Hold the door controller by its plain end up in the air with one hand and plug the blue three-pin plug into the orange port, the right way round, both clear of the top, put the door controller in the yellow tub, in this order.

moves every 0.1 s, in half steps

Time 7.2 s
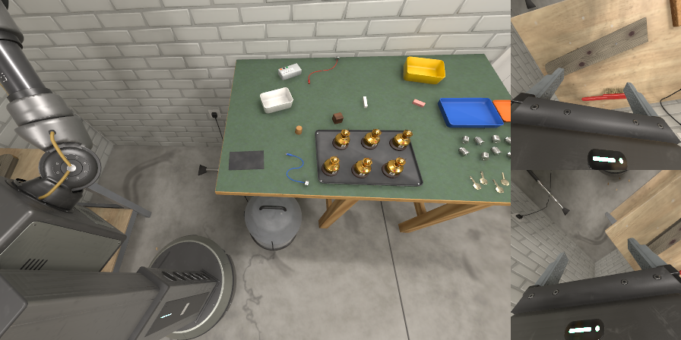C562 R298613379500600500449500414110e359537373 L225608305500600500449500414110e272552256

R499500502 B544495411
B544495411
B545495413
B545495413
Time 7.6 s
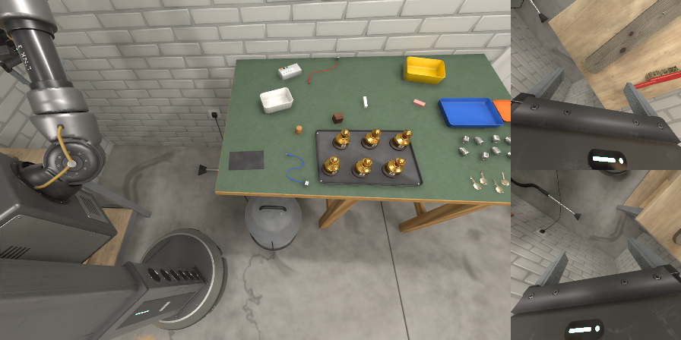C562 R320613405500600500428500430110e378537383 L231609353500600500428500430110e264552292

B545495413
B544495416
B542495420
B541495423
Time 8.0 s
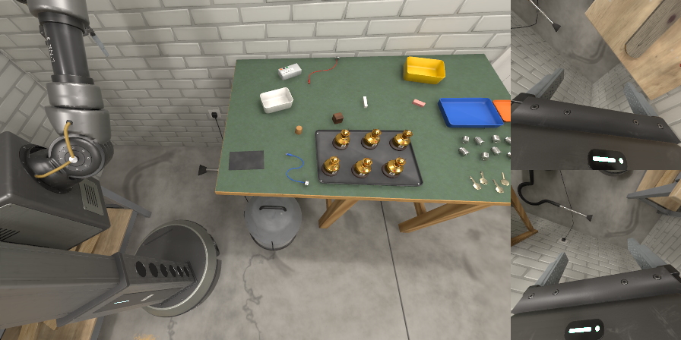C562 R349614424500600500413500451110e398537388 L249609397500600500413500451110e265552330

B540496426
B539496431
B536496434
B533497438
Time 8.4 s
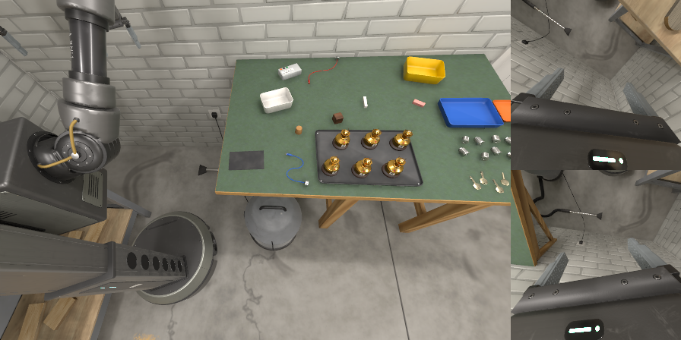C562 R375614434500600500404500471110e417537388 L271609429500600500404500471110e274552361

L501498496 B531497444
R499498496 B528497448
B525497453
B521498462
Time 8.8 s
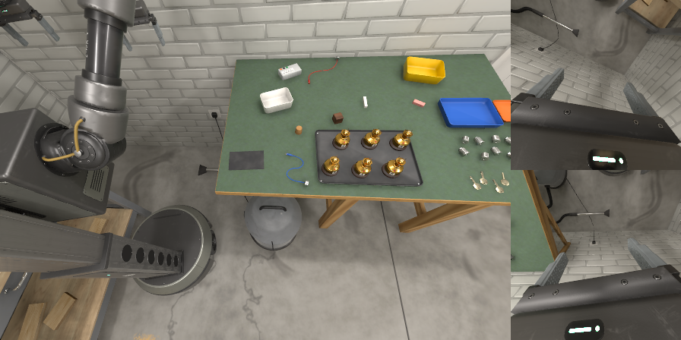C562 R396614437500600500401500486110e430537386 L293609449500600500401500486110e285552383

R498498499 B518498469
L496498499 B514498476
B511498481
R497498497 L497498497 B508498487
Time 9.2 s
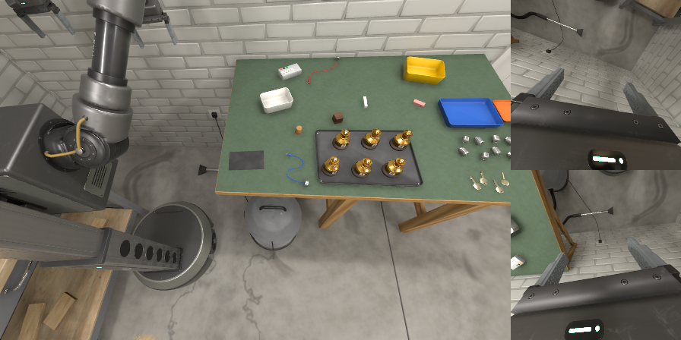C562 R405613439500600500400500494110e436537384 L303609458500600500400500494110e291552393

L497498497 B504498494
hold
B500498497
B501498494
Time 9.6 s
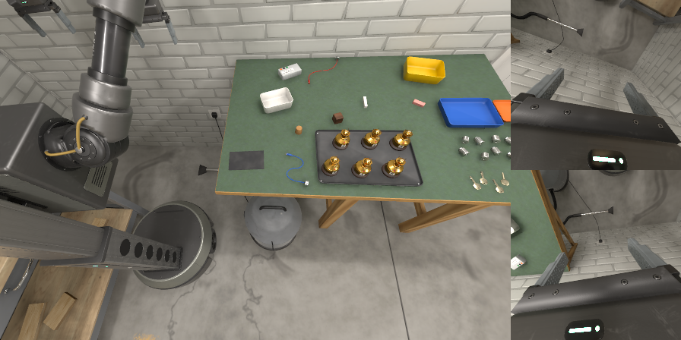C562 R405613439500600500400500494110e437537385 L303608458500600500400500494110e292552395

B502498492
B503498492
R501502502 B504498492
B504498492
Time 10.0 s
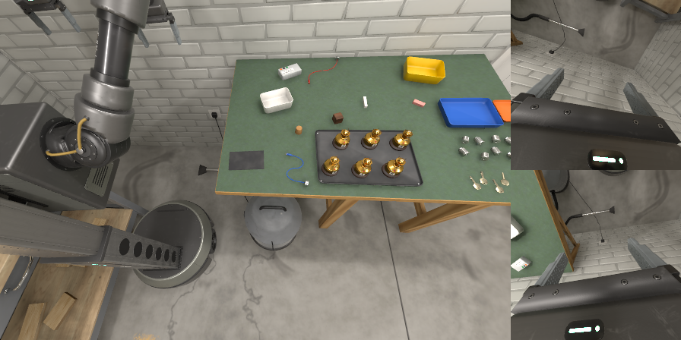C562 R409613439500600500400500497110e439537383 L308608461500600500400500497110e294552397

B505498491
B506498490
B507498489
B507498488
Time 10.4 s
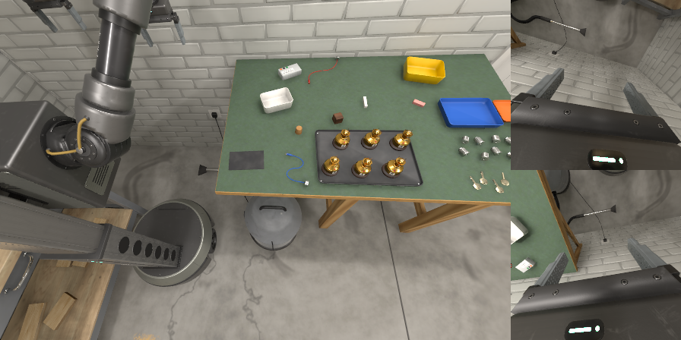C562 R413613439500600500400500500110e441537382 L313608464500600500400500500110e297552401

B507498486
B507498486
B508498485
B509498484
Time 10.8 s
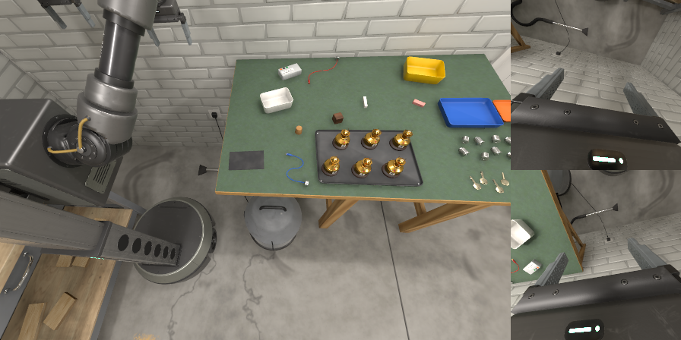C562 R419613438500600500400500505110e444537381 L321608468500600500400500505110e301552406

B509498483
B509498484
B509498484
B509498483
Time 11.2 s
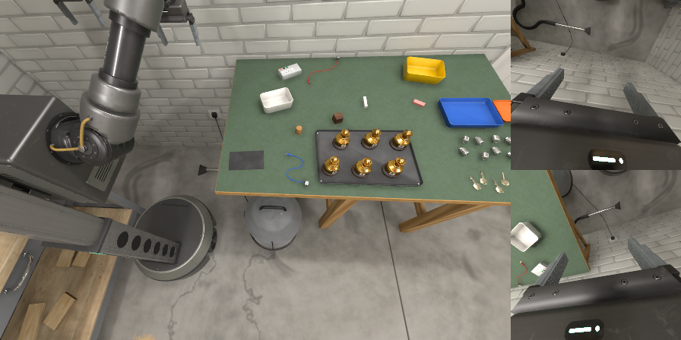C562 R427613438500600500401500510110e448537379 L330608473500600500401500510110e307552412

B509498484
B509498484
B509498485
B508498485
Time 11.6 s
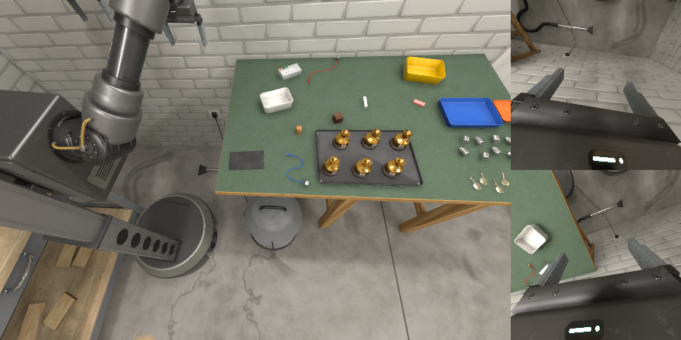C562 R433613436500600500401500516110e452537377 L338608477500600500401500516110e313552417

B508498486
B508498485
B507498486
B507498488
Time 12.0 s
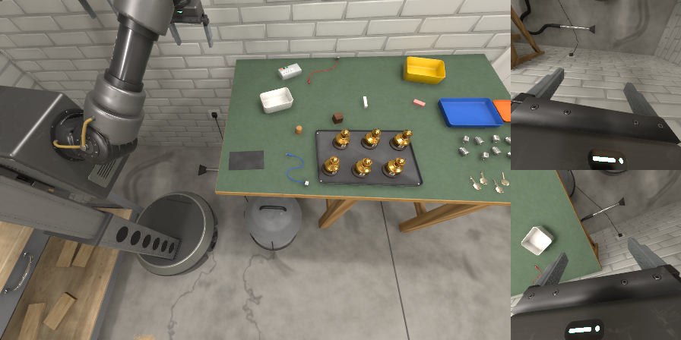C562 R439613435500600500402500520110e455537375 L346608480500600500402500520110e317552421

B506498488
B506498488
B505498490
B505498491
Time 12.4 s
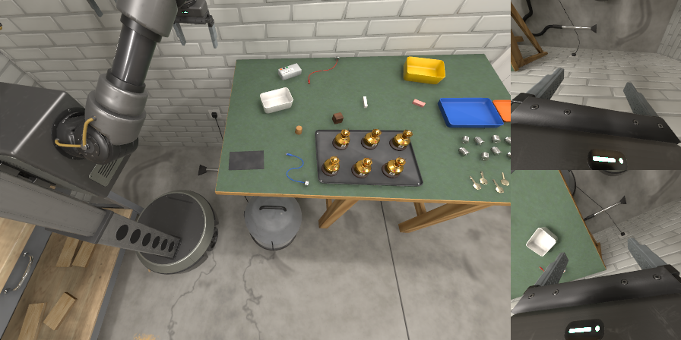C562 R443613434500600500403500523110e457537373 L351608482500600500403500523110e321552424

B504498492
B503498494
B502498495
hold
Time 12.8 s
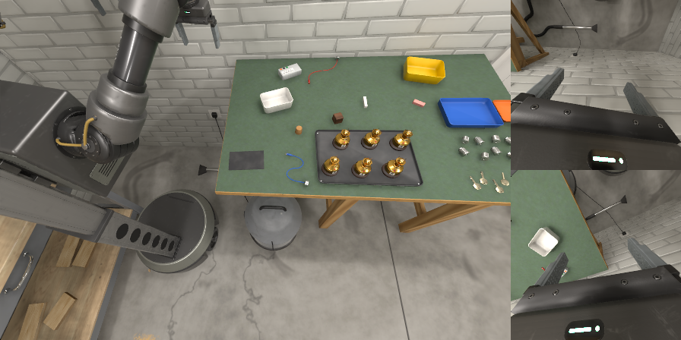C562 R445613434500600500403500524110e458537373 L353608483500600500403500524110e323552426

hold
hold
B500500500
hold
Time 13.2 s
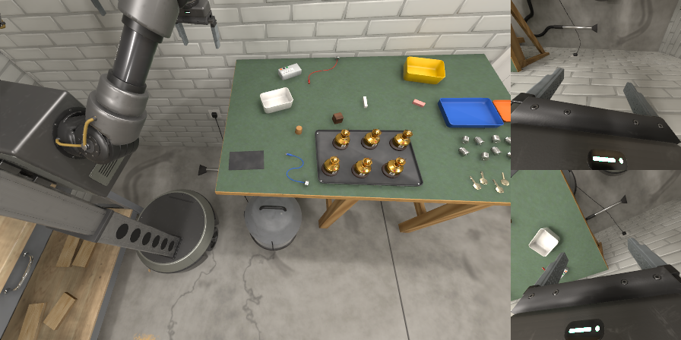C562 R445613434500600500403500524110e459537372 L353608483500600500403500524110e323552426

hold
hold
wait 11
B500500499
B500500496
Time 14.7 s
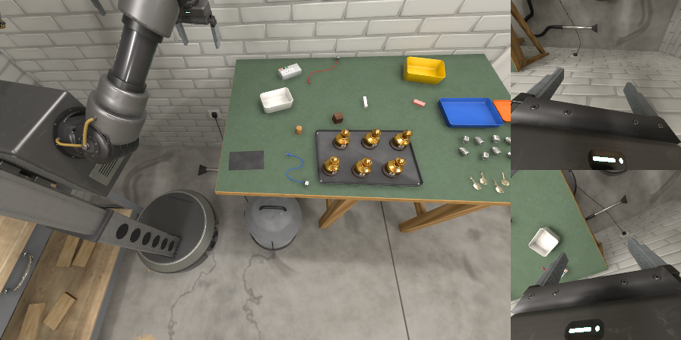C562 R445613434500600500403500524110e459537372 L354608483500600500403500524110e323552426

B500500494
hold
hold
hold
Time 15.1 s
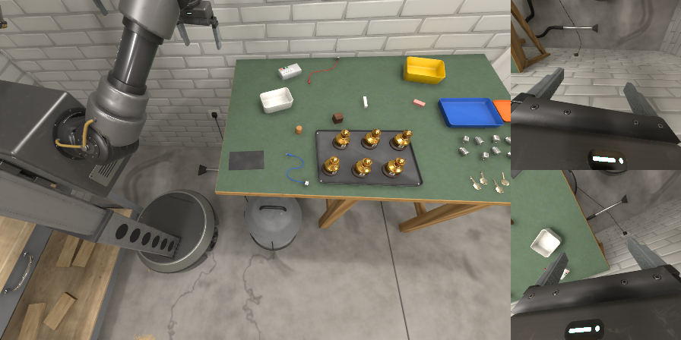C562 R446613433500600500403500525110e459537371 L356608482500600500403500525110e324552426

hold
hold
hold
hold
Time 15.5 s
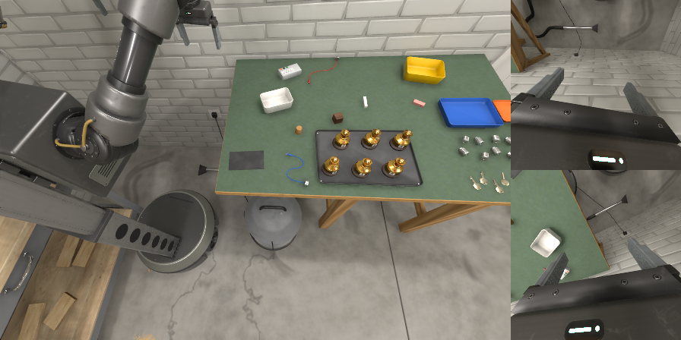C562 R446613433500600500403500525110e459537371 L355608483500600500403500525110e324552426

hold
hold
hold
hold
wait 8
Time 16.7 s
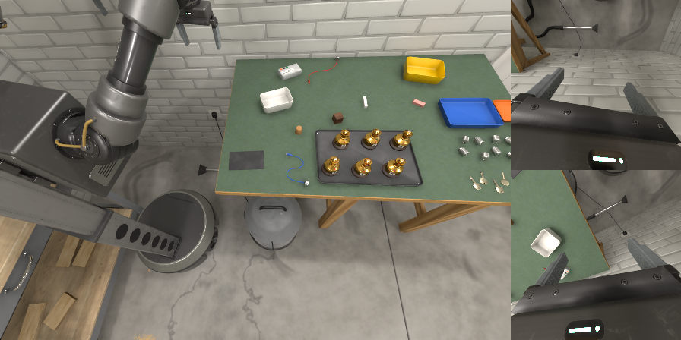C562 R446613433500600500403500525110e459537371 L355608483500600500403500525110e324552426

B499500502
B493500513
B484500531
R492496498 L493498496 B475499546
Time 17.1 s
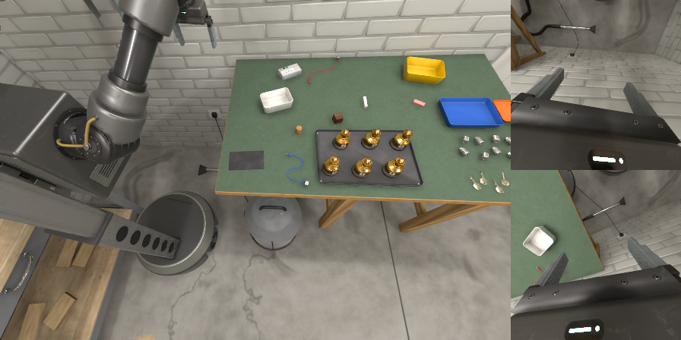C562 R439614436499600500402499519110e456537374 L345609480499600500402500519110e319552422

L487496494 B470499556
R491494495 B468498559
B470499555
B476499543
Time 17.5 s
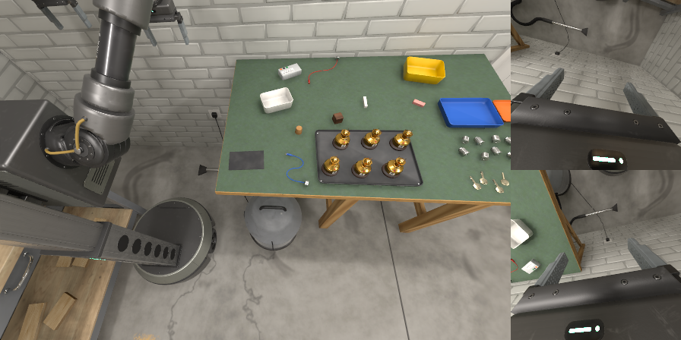C562 R414613438500600500400500502110e443537381 L314608465501600500400501502110e300551405

L510502503 B485500528
B494500509
R505504504 L507502506 B499500492
B501500476
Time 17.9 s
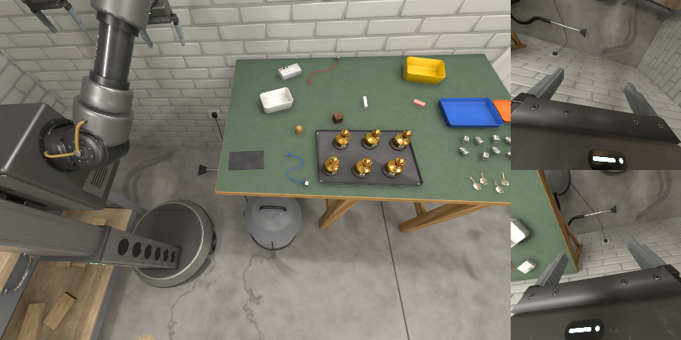C562 R414613436500600500400500501110e441537380 L314609463500600500400500501110e297551400

R505500497 B501500460
R505498495 L505498495 B500500446
B500500437
R505500497 L505498497e499496498 B500500431
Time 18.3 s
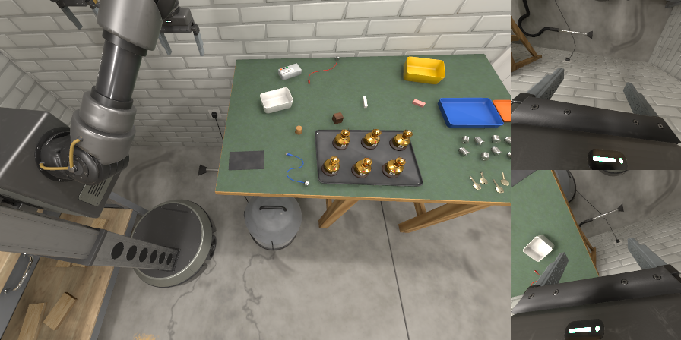C562 R435613421500600500402500518110e451537364 L341608463500600500402500518110e312552404

L502500501e496494499 B500500429
R500500500 B500500433
B500500442
R496498499 B500500454
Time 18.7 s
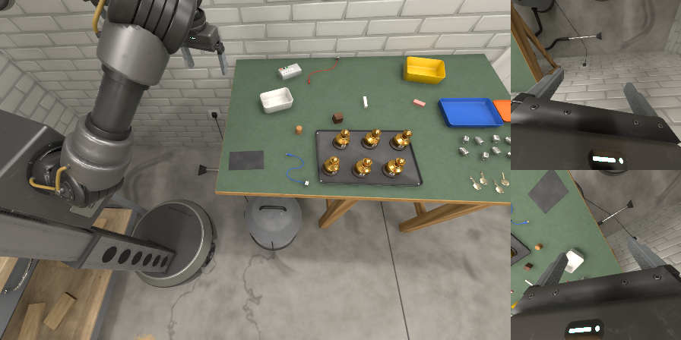C562 R456614400500600500407500536110e461537339 L371608459500600500407500536110e331551407

L496500501 B500500469
B500500485
R494500507 L493500504e502506501 B503500493
L493500504 B512500489
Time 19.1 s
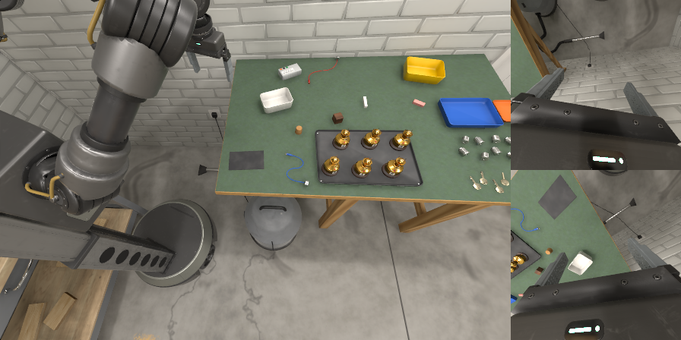C562 R459613395500600500409500540110e463537332 L378608458500600500408500540110e338551407

B523500480
R508504502 L507504504 B533499471
L511506505 B542499463
B551498457
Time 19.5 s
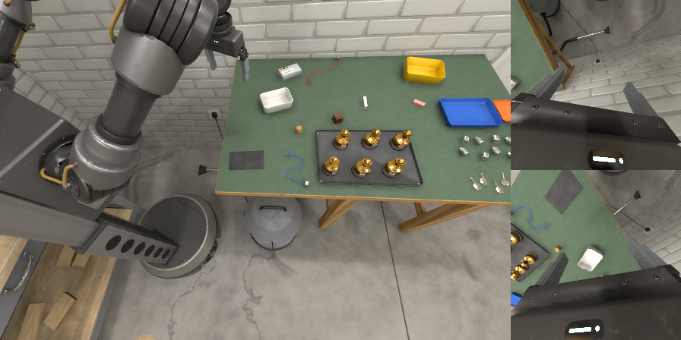C562 R475613396500600500413500549110e470538333 L400608467500600500413500549110e353552418

R502500501 B558498450
L500500500 B562497444
B566497440
L507502498 B566497440
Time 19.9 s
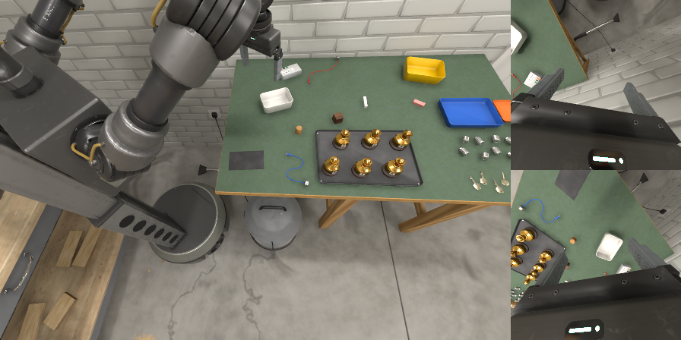C562 R500613395500600500422500563110e485538333 L438608478500600500422500563110e383552436

Le496494501 B567496439
B564496441
B561497446
B555497452
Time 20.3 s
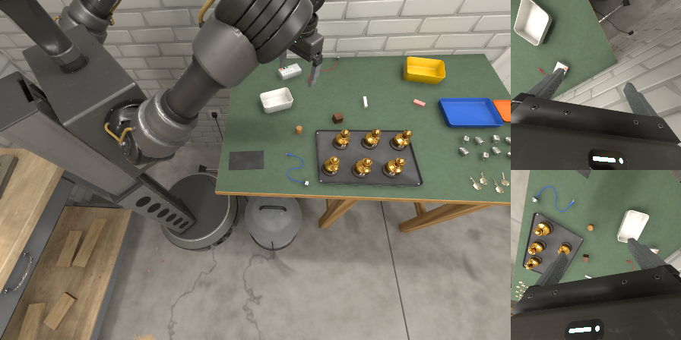C562 R527614389500600500434500575110e501538331 L480609481500600500434500575110e417551451

B548498456
L496496499 B540498464
B531499473
L494496498 B520499482
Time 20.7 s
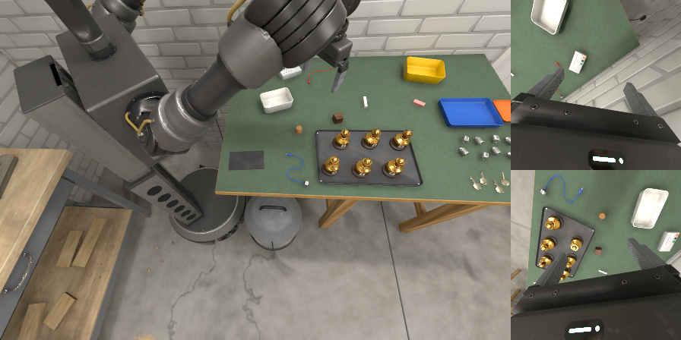C562 R541614384500600500442500582110e510538328 L504609480500600500442500581110e441551456

R493498502 L492498500e504506501 B509499492
L489496501 B502499492
B499500483
R497498497 L499498498 B499499469
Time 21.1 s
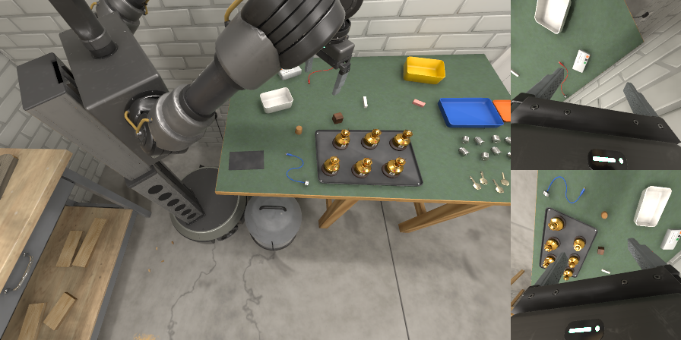C562 R541613380500600500445500584110e511537326 L507608477500600500445500584110e446552456

R504500493 B500499456
B500499446
R504502495 L504500495 B500500437
Le496494501 B500500430
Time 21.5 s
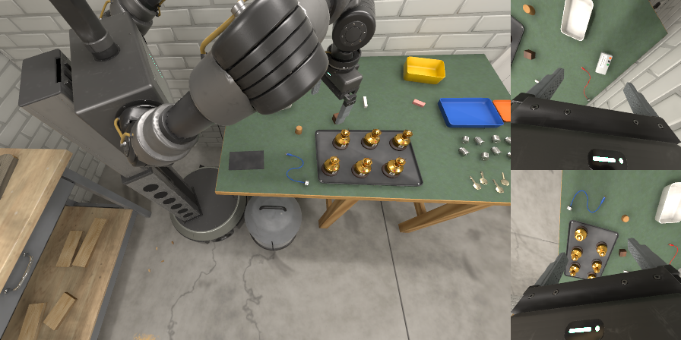C562 R541614353500600500460500592110e502537308 L524609455500600500460500592110e458552446

R494498498 B500499425
B500499424
L501500498 B499499423
B499499426
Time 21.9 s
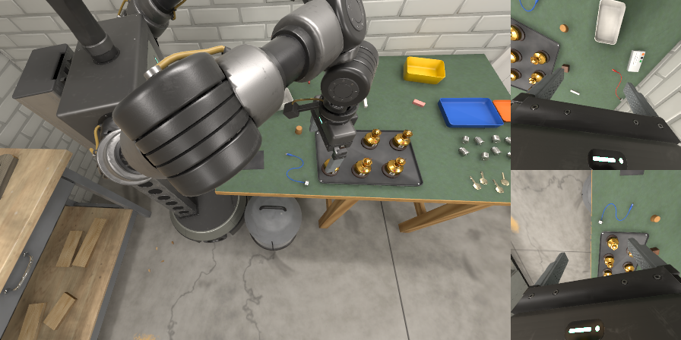C562 R533614319500600500482500598110e485538284 L539609422500600500481500598110e472551429

R500498500 B500499430
B500499436
R499498502 B499499447
B499499457
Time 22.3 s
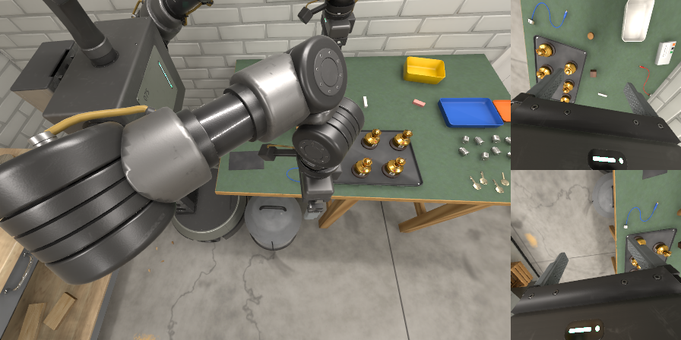C562 R521613294500600500499500600110e466538267 L545608394500600500499500600110e482551412

L498500506 B500499469
R500500506 L500500506 B500499481
hold
R503500505 L500500506e503506497
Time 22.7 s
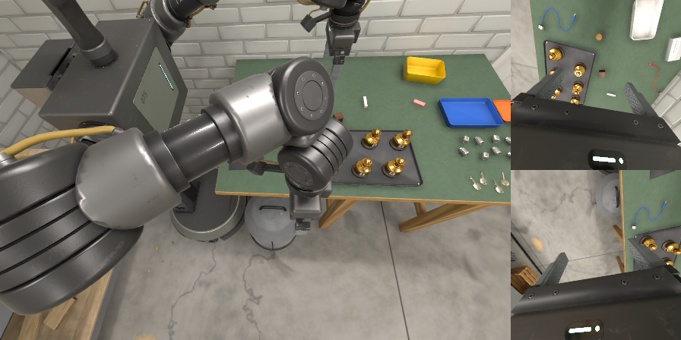C562 R517614288500600500504500600110e459538262 L546608387500600500504500600110e484551406

Le503506497
hold
R498500499 L501500498
hold
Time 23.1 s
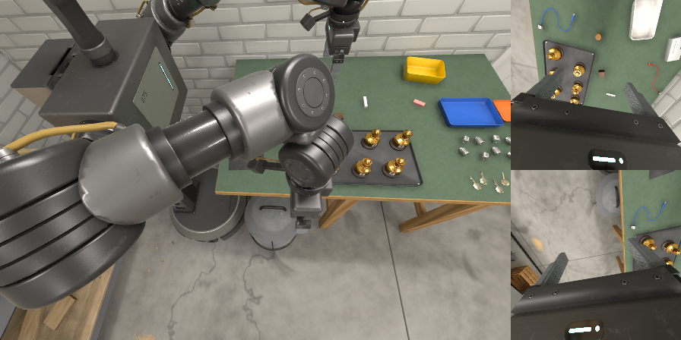C562 R517613289500600500504500600110e460538263 L546608388500600500504500600110e484552406

hold
hold
R501506513500474500460 L496516528499496502490e509490542 B500500500
R500514523501446502460 L492532558499492504500e518482592
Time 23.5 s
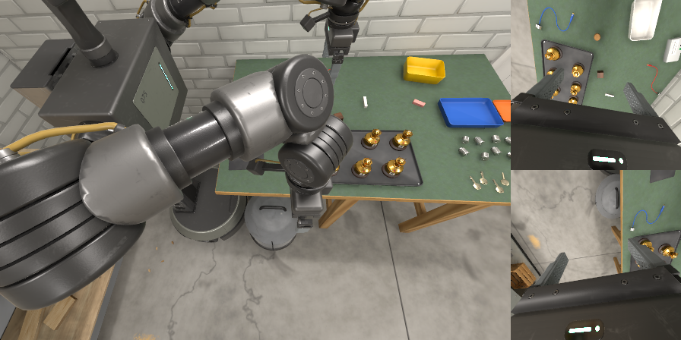C562 R517614290500600500494500600110e460537263 L546610390499600500502500600106e485551408

R500520535501420502460 L489548590498490508500e516478635
R502522546501406502460 L487558611496488507500e511478646
R501524548503400503460 L483564618495486509500e507494643
R498524543503400503460e524510519 L482564615495486509500e508512627
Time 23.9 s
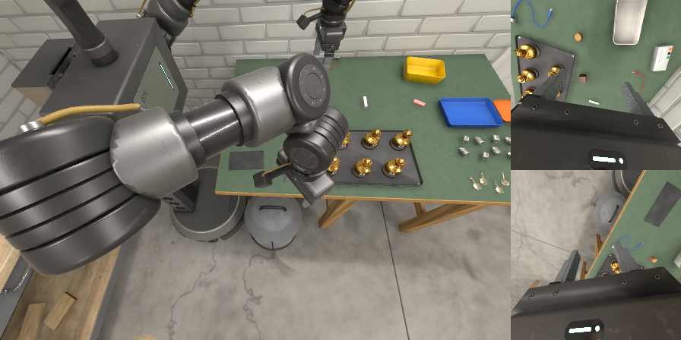C562 R517619298497600501437497577055e463537268 L544622412494600498494502600100e488548434

R499526539505398504462 L483566614497486510500
R499528539506396502500e527520514 L484566614497486510500
R503526542508396502500e524516517 L486566615499486510500
R500526546508396502500e526518518 L485566620499486510500
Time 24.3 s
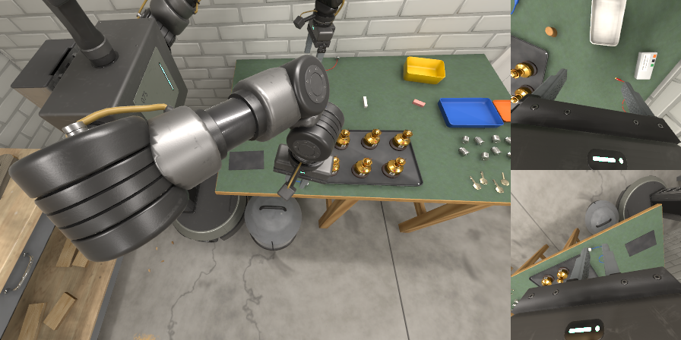C562 R518624306494600502402494518024e468540271 L541635434488599495484503599100e490554455

R500524546508398502500e525516522 L483566620500486508500
R498526543508398500500 L481566617499486510500
R501524542510398501500e523516523 L484566614499486510500
R501526542512396501500e525516524 L486566617499486510500
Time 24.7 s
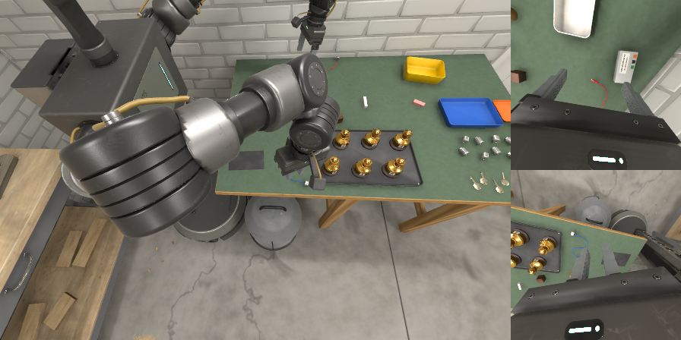C562 R518629315491600503413494451024e473543275 L539648457482598493475502597100e490562469

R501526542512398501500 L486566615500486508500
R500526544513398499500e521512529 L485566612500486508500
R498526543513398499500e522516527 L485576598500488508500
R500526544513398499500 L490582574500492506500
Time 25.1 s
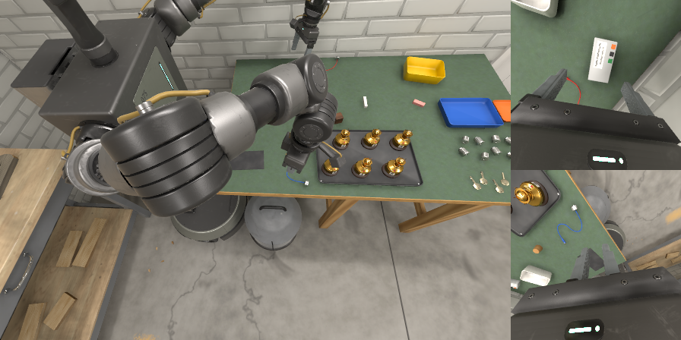C562 R518634323488599504465500406024e477546281 L536662478477597490466501594100e491573476

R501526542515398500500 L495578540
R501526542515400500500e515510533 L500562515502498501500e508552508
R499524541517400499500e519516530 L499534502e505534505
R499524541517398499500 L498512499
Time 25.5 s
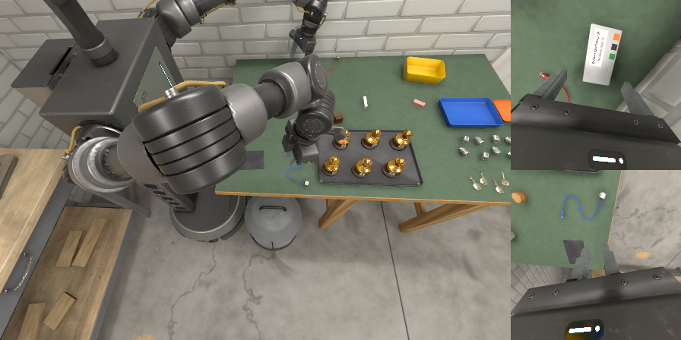C562 R518639332485599506532510406024e481548287 L536673481476597491465500594100e493583478

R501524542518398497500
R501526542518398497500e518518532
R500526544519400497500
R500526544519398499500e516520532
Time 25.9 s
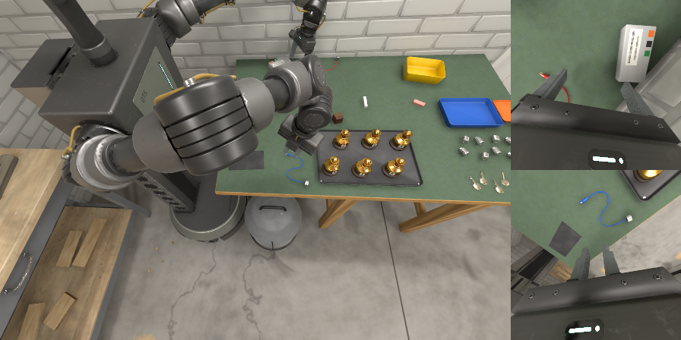C562 R519644340483598507584518450024e484551294 L536672481476597491465500594100e493583478

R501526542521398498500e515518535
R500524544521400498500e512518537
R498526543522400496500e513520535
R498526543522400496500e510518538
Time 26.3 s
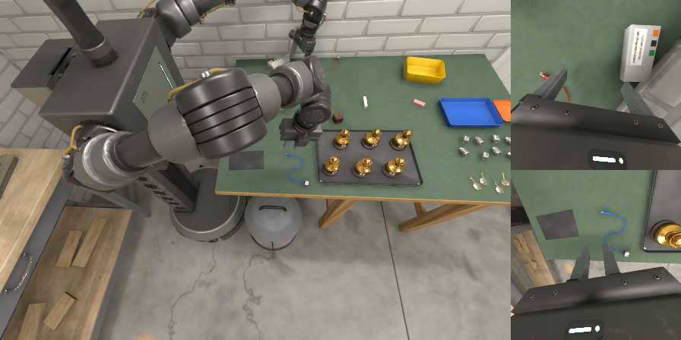C562 R519649348480598508597518517024e487555301 L536672481476597491465500594100e493583478

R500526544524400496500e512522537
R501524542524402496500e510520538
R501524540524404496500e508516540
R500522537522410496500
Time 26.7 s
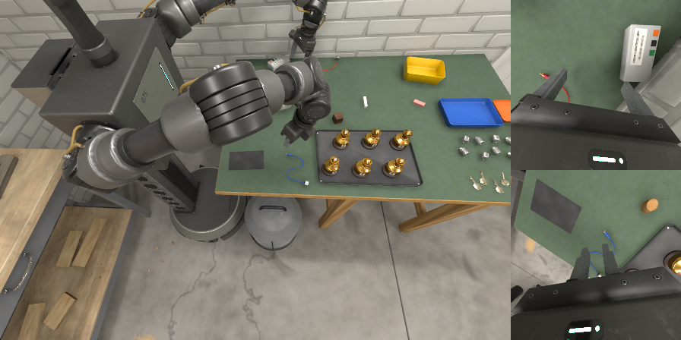C562 R519654356477597509566509575024e489558309 L536672481476597491465500594100e493583478

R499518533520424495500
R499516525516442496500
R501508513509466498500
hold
